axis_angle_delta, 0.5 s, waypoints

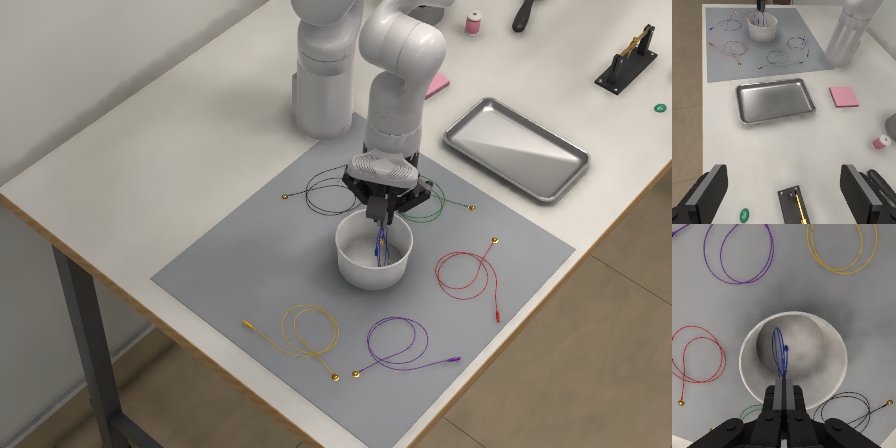R 318 -503 120, -1 0 -100, -89 -45 0, 0. L 415 72 245, -28 -69 -66, -95 27 12, 85. Camera 900 -1356 1322, -39 50 -77, 76 65 3

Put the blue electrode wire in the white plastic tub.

right position: -2.1 -1.0 -4.5; rotation: -0.40 -0.89 -0.22 0.4
left position: 0.0 0.0 0.0; rotation: -0.13 0.83 -0.54 0.1
